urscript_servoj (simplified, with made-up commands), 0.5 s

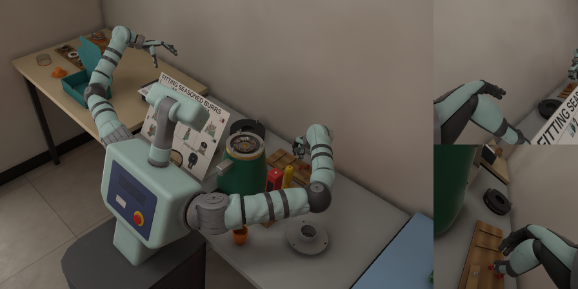R joints 99 65 -71 81 129 -67 -7, 655 -170 109, -1 0 -100, 51 86 -1, 18, tips 12 24 105, 20 54 105, 5 54 105. L joints 42 91 15 66 159 -99 15, 538 484 313, 14 -60 -79, -89 27 -36, 81, tips 13 10 103, 18 -89 104, 3 -89 105. Torso joints 105. Base. Camera -411 -784 1193, 53 53 -66, 71 -70 1
right: servoj([1.7357, 1.1322, -1.2417, 1.4106, 2.2447, -1.1758, -0.1147])
right: rq_move(199)
right: set_thumb([0.012, 0.024, 0.105])
right: set_index([0.020, 0.054, 0.105])
right: set_middle([0.005, 0.054, 0.105])
left: servoj([0.7311, 1.5910, 0.2663, 1.1517, 2.7706, -1.7201, 0.2689])
left: rq_move(0)
left: set_thumb([0.013, 0.010, 0.103])
left: set_index([0.018, -0.089, 0.104])
left: set_middle([0.003, -0.089, 0.105])
set_torso([0.105])
set_base([0.000, 0.000, 0.0000])

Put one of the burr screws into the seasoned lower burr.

right: servoj([1.6001, 1.0603, -1.1823, 1.2606, 2.3831, -1.2627, -0.5253])
right: set_thumb([0.012, 0.024, 0.104])
left: servoj([0.7269, 1.5885, 0.2683, 1.1531, 2.7691, -1.7189, 0.2673])
set_torso([0.106])
set_base([0.000, 0.000, -0.0001])
